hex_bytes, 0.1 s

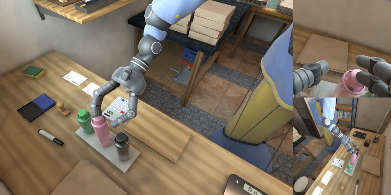R -111 440 290, -51 57 -65, -85 -21 48, 45, tips 0 -34 177, 15 32 178, -15 35 177. Base. Camera 1572, 3 76 65, 100 -4 0

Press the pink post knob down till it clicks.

8068087FB800800800ACD8007B880180085180980083E800800800800
